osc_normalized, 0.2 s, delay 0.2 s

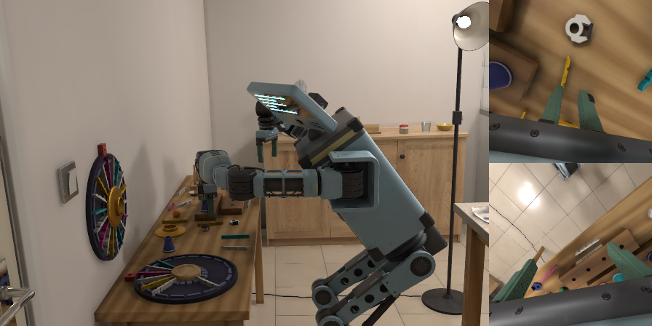R 340 -297 214, -1 0 -100, 48 88 0, 110. L 567 -32 62, 0 0 -100, -26 97 0, 24. Base. Camera 317 1809 678, 6 -97 -23, -100 -5 -5

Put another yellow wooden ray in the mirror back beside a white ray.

[0.000, 0.000, 0.000, 0.000, 0.000, 0.000, -1.00, -0.001, -0.003, -0.003, 0.000, 0.000, 0.000, 0.56, 0.000, 0.000, 0.000]
